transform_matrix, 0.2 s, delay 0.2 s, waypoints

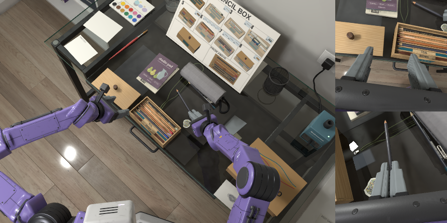R 622 -28 769, 53 56 -64, 72 -69 0, 6. L 524 237 879, 57 -30 -76, -46 -89 1, 63. Base. Camera 98 -81 2058, 36 11 -93, 31 -95 1
right matrix: 0.444 0.723 0.528 0.622 0.463 -0.690 0.556 -0.028 0.767 -0.002 -0.642 0.769; gripper: 0.006
left matrix: 0.679 -0.462 0.571 0.524 -0.350 -0.887 -0.302 0.237 0.645 0.005 -0.764 0.879; gripper: 0.063
base: 0.000 0.000 0.000

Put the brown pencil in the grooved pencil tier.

right matrix: 0.440 0.726 0.528 0.587 0.468 -0.687 0.556 -0.002 0.766 0.002 -0.642 0.813; gripper: 0.000
left matrix: 0.676 -0.464 0.573 0.524 -0.357 -0.886 -0.296 0.237 0.645 -0.005 -0.764 0.879
